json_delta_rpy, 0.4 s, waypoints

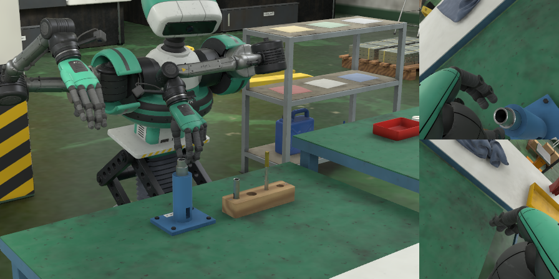R 406 -469 1101, 0 0 -100, 100 0 0, 96, tips 15 -12 123, 21 106 124, 4 106 125, -13 107 122, -28 104 102. L 405 -198 950, -1 1 -100, -100 3 1, 34, tips 15 -22 125, 24 -71 126, 6 -71 125, -10 -40 65, -21 -39 59. Camera 1819 -1198 1534, -76 58 -30, 61 79 0

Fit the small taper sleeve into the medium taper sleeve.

{"right": {"position": {"x": 0.3, "y": 0.8, "z": 0.2}, "rotation": {"roll": -0.1, "pitch": 0.0, "yaw": 0.0}}, "left": {"position": {"x": 31.6, "y": 149.0, "z": -59.1}, "rotation": {"roll": -0.6, "pitch": -1.0, "yaw": 6.2}, "thumb": {"thumb_x": -0.1, "thumb_y": -0.1, "thumb_z": 0.0}, "index": {"index_x": 0.0, "index_y": -0.1, "index_z": 0.0}, "middle": {"middle_x": 0.0, "middle_y": -0.4, "middle_z": 0.0}, "ring": {"ring_x": -0.1, "ring_y": -0.2, "ring_z": 0.0}, "little": {"little_x": 0.3, "little_y": 0.0, "little_z": 0.0}}}
